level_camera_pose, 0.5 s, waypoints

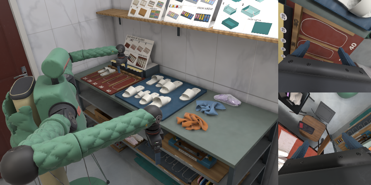R 10 768 797, 0 100 0, -23 0 97, 110. L -224 888 2047, -1 100 0, -60 0 -80, 95. Base. Camera 1043, -4 49 87, 100 8 0
R502692449500600500477500597110 L444722762499600500440500420095 B500500500

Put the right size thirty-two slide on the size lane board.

R503692449500600500477500597110 L464722729499600500404499473095
